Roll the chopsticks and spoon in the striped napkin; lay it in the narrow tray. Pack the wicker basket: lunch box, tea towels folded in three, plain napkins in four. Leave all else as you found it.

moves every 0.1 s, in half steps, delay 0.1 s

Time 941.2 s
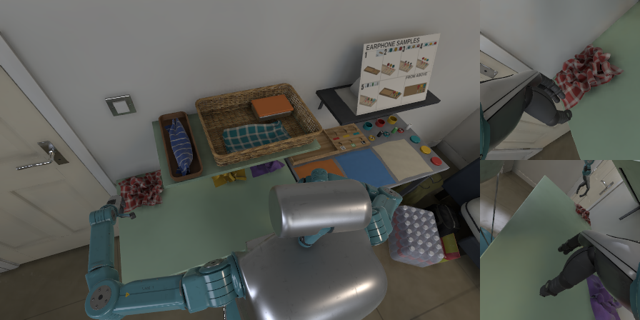C555 R567755371497600500400497501084t515497625i521596627m504596625e661714355 L386755357499600504536504407028t516473623i521432625m504429625e423697268

Rt500505500m500495500 L465530535500502502500t500498500i500502500
R498502500502500502500t500507500i500496500m500493500 L473530529500502502500t500493499i500505499m500503500
Rt500509500i500495500m500495500 L480528518t500500501i500500499m500501500
R500500500500500500500t500506500i500492500m500495500 L488528514t500502500i500498500m500501500
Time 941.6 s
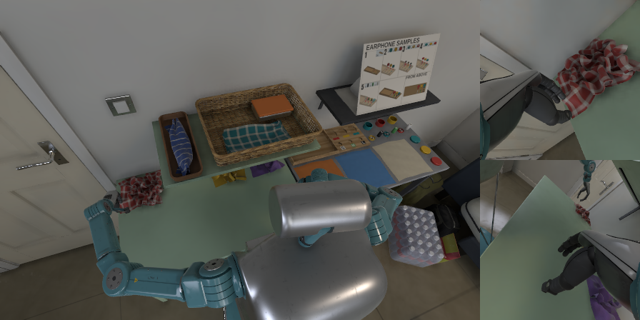C555 R567755371496600500400496501072t515503625i521591625m504590625e661714355 L378761364500600503533503406026t515473624i521433625m504431625e426705282

Ri500495500m500495500 L492526510
Rt500505500i500493500m500493500 L494526506t500502500
Rt500509500 L496526504
Rt500503500i500495500m500495500 L498526502
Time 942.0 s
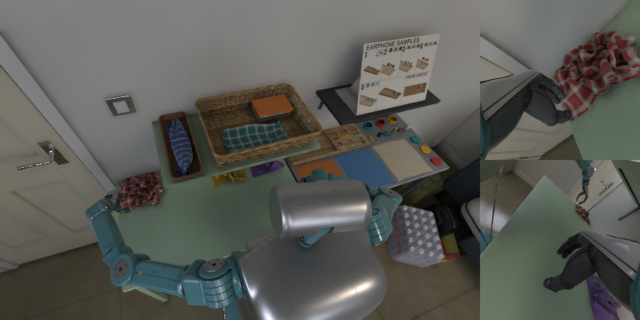C555 R567755371496600500400496501059t515510625i521583625m505583625e661714355 L376766367499600503533503406028t515474624i521432625m504432625e428707288

Rt500503500i500495500m500495500 L498522502
Ri500499500m500499500 L500522502
Rt500508499i500495500m500498500 L500516502
Rt500503500i500499500 L498512500
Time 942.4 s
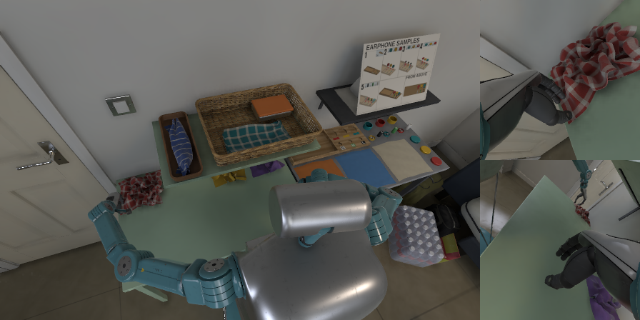C555 R567755371496600500400496501048t515515625i521577625m505578625e661714355 L376771367499600503533503406028t515475624i521432625m504432625e430709291

Rt500506499i500495499m500496499
Rt500498500i500501500m500499500 Lt500499500
Lt500497500i500501500
Lt500491498i500504499m500502499
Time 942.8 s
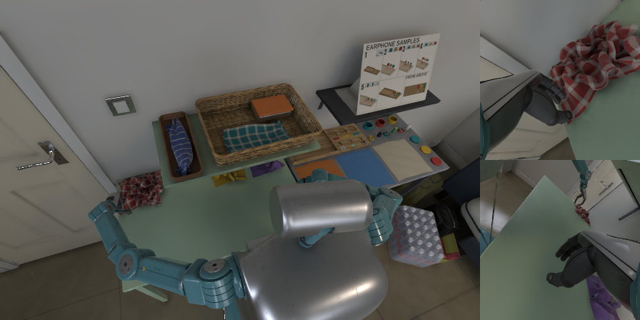C555 R567755371496600501400496501041t515519624i521575625m505576625e661714355 L376772367499600503534503406029t516475624i521432625m504432625e430709292

Lt501486497i500508498m500504499
Lt501485496i499508498m500505499
L502508500t501491498
Lt500498500i500502500
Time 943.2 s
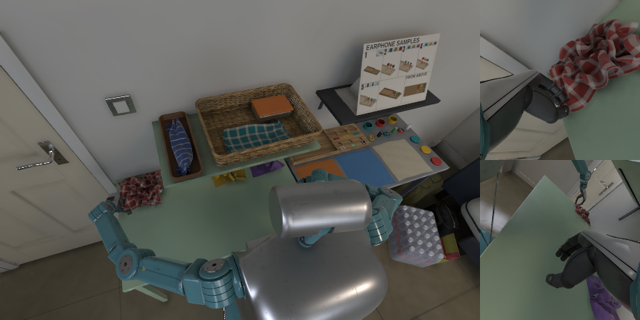C555 R567755371496600500400496501043t515517624i521576625m505576625e661714355 L376772368499600503534503406009t516462621i521439623m504436624e430709292

Lt499503502i500499501
Lt499505502m500500501
Li500498501
Lt499506502i500497501m500499501
Lt499508502i501497501m500500501
L502506496t499509502i501497501
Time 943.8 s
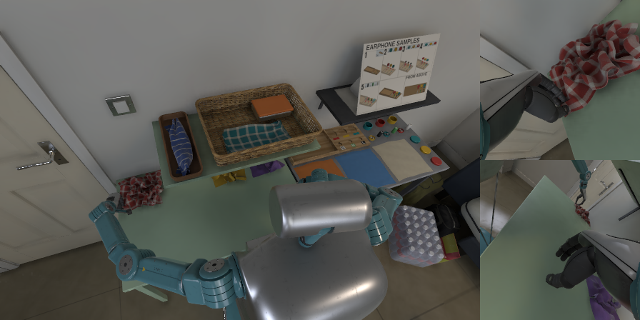C555 R567755371496600501400496501043t515517624i521576625m505576625e661714355 L376772368499600504534504406010t516463623i521439624m504437624e430710292

Lt499505502i500497501m500499501
Lt500497500i500502500m500501500
L502508496t501490497i499506498m500503498
Lt501487496i500509497m500505498
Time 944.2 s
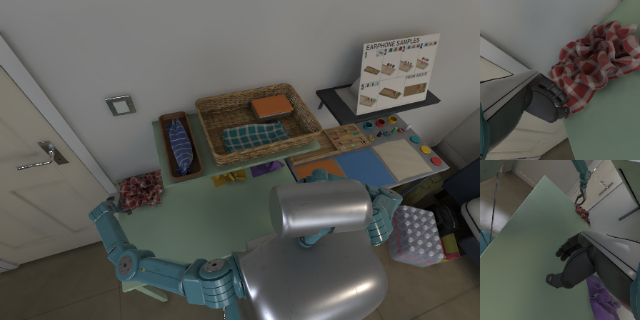C555 R567755371496600500400496501043t515517624i521576625m505576625e661714355 L376772367499600503534503406012t515465623i521438625m504437625e430710291

L500506498t502485495i500510497m500505498
Li500507498
L502504498m500503500
L502504498t501490496i499508498
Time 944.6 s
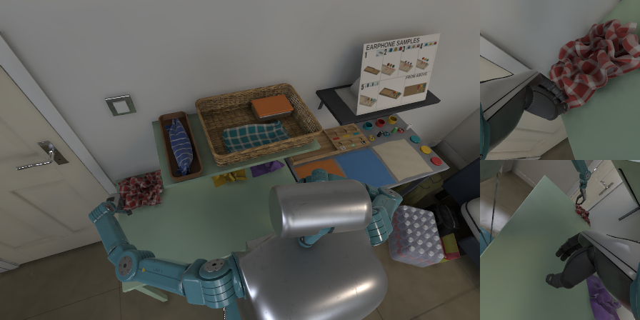C555 R567755371496600500400496501043t515517624i521576625m505576625e661714355 L376772367499600503534503406000t516457621i521442624m504442623e430710291

Li499509497m501503499
Lt501489496
L500504496m500503499
Lt501488495i500509497
Li500510497
hold
L502504498t501488495
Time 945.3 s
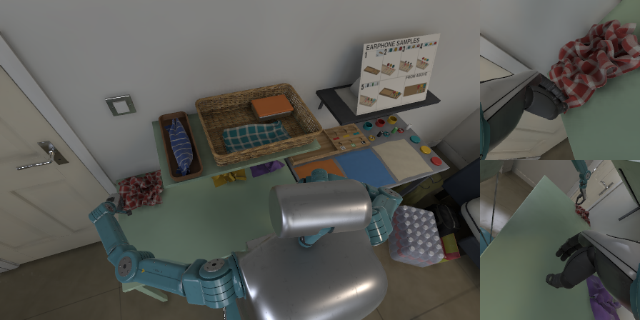C555 R567755371496600500400496501043t515517624i521576625m505576625e661714355 L376772367499600504534504406000t516456622i521442624m504444623e430710291

Lt501487495i499510496m500503499
hold
Li499511496
hold
hold
Lm501504499
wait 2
L502498496498502500500t502486495
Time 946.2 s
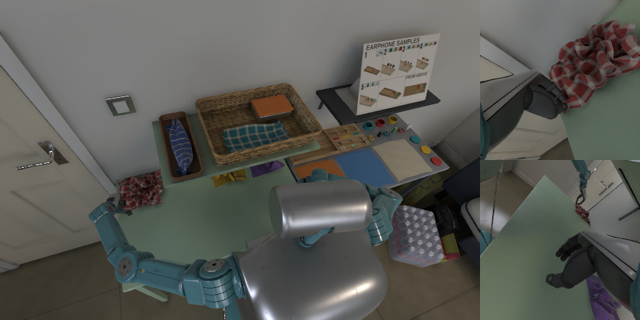C555 R567755371496600500400496501043t515517624i521576625m505576625e661714355 L376772367499600504534504406000t516456622i521442624m504445624e430710290

L506490494i499512496
L508480494500504500500t502486494
L510474494m500504498
L510472494500504500500t502485494i499513495
